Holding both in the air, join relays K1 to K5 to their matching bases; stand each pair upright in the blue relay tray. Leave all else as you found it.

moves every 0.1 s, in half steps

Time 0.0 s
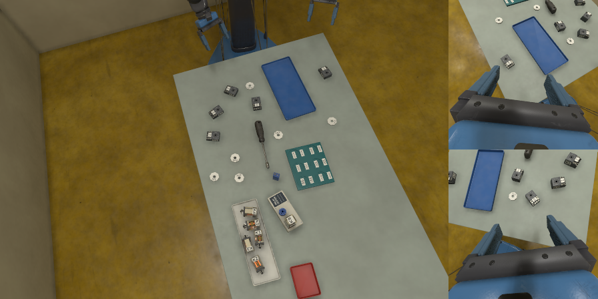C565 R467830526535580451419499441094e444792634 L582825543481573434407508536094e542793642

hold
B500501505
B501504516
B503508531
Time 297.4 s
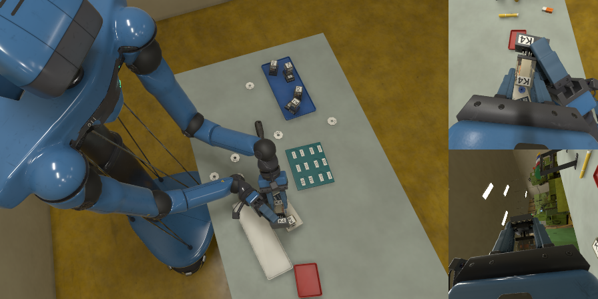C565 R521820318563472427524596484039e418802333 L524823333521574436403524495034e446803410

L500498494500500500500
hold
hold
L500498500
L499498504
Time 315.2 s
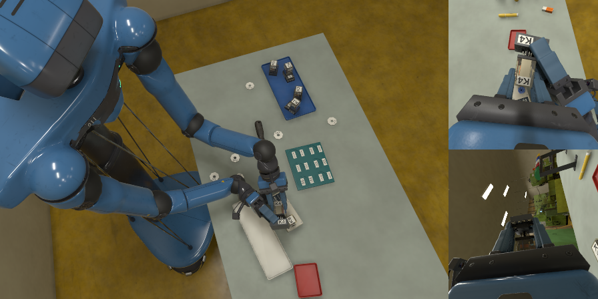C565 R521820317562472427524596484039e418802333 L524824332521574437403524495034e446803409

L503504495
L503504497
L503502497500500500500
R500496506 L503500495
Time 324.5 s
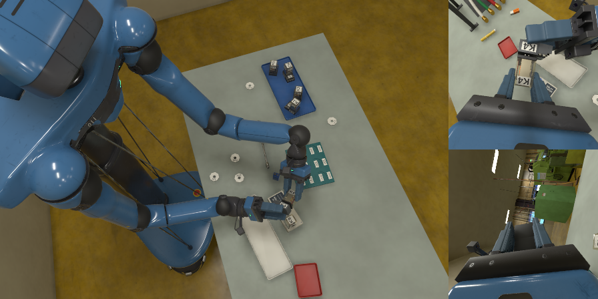C565 R527815326592469478524592470039e399807323 L535819340492574433421537550034e467794407

R518496530 L476498470493506504500
L476498470
R514498525497492503500 L479500473
R509498516499494503500 L483502480497502503500
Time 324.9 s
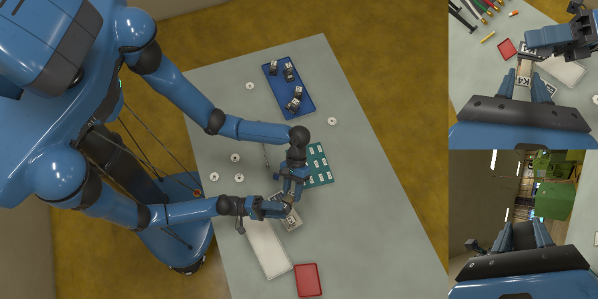C565 R527815327593469480524592470043e399807323 L535819340491574433423537551034e467794407

R503498501500500500490 L492502490497498503500
R500498494499504498490 L500504500499496503500
R496500489501504497490 L507504508500496500500
R494500489 L508504510502496499500
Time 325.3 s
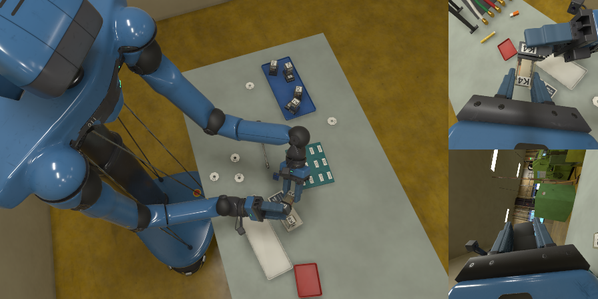C565 R527815326593469479524592470043e399807323 L535819340491573432421537550034e467794407

R493498492500502500500
hold
hold
hold
hold
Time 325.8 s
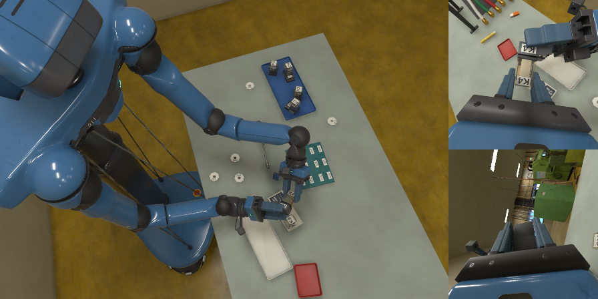C565 R527815326593469479523592469043e399807323 L535819339491573432421537549034e467794407

R497500497 L504500505501500497500
R500500500500500500500 L501498502500500500500
L498498501
hold
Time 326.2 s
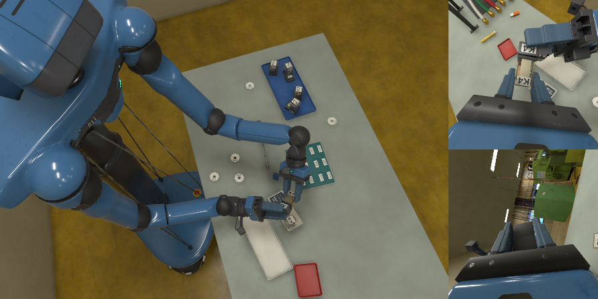C565 R527815326593469479524592469043e399807323 L535819340491573432421537549034e467794407

hold
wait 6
R500498500500500500511
hold
hold
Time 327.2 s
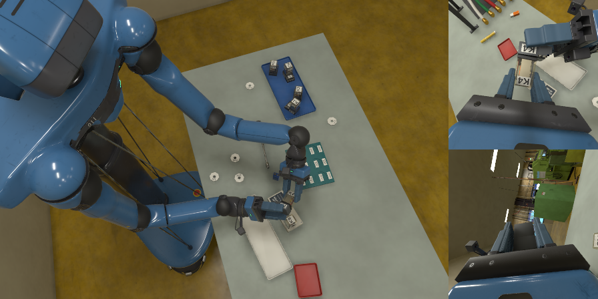C565 R527815326593469479524592470043e399807323 L535819339491573432421537549034e467794407

hold
hold
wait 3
R497500499499500503500
R495498497497500503500
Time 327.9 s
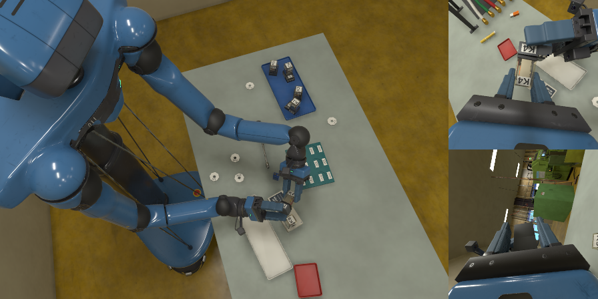C565 R527815326593470479522592469054e399807323 L535819340491573432421536549034e467794407

R494498496497500503500
R496498495497498503500
hold
hold
